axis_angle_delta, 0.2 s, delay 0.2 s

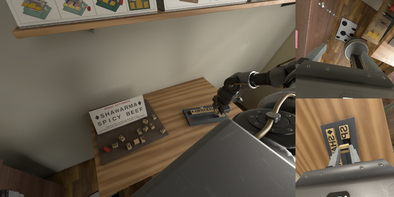R 267 -710 77, 4 -25 -97, -91 39 -14, 29. L 399 345 204, 0 0 -100, 0 -100 0, 110. Base. Head -35 47. Camera 115 -46 744, 56 -39 -73, -57 -82 0

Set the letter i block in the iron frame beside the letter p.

right position: -0.4 -1.0 -1.1; rotation: -0.14 -0.15 -0.98 1.8; gripper: 2.1
left position: 0.0 0.1 0.0
base: 0.0 0.0 0.0
